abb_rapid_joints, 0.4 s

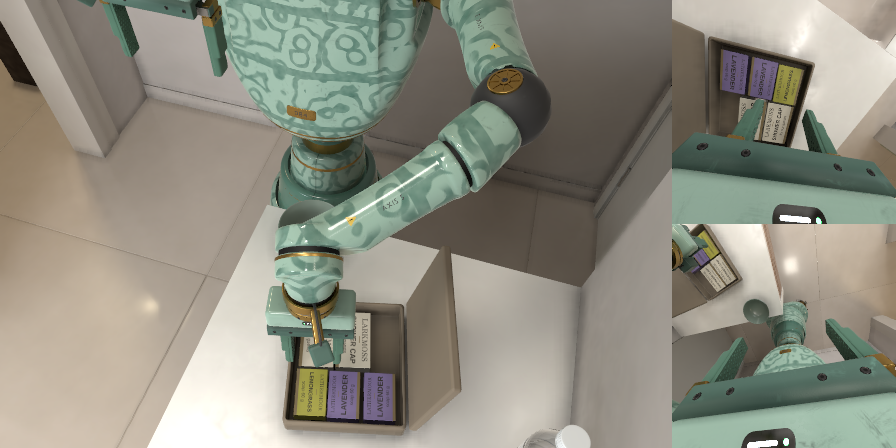R joints 136 19 -96 90 -94 120 -150, 408 -53 429, 0 0 -100, 0 -100 0, 110. L joints 101 25 -112 73 114 -80 86, 601 182 118, 16 4 -99, 25 -97 0, 55. Torso joints 352. Camera 875 306 862, -54 -18 -82, -31 95 0
T_ROB_R: MoveAbsJ [135.7,18.7,-95.7,89.8,-93.8,120.3,-149.5], vmax, fine, tool0;
T_ROB_R: g_MoveTo 110.0;
T_ROB_L: MoveAbsJ [101.2,25.1,-112.1,73.1,114.3,-80.4,86.1], vmax, fine, tool0;
T_ROB_L: g_MoveTo 55.0;
Set_torso [352.1];

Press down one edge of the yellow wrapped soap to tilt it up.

T_ROB_R: MoveAbsJ [135.7,18.7,-95.8,89.7,-93.8,120.4,-149.6], vmax, fine, tool0;
T_ROB_L: MoveAbsJ [99.1,24.1,-112.1,71.6,112.0,-78.2,85.8], vmax, fine, tool0;
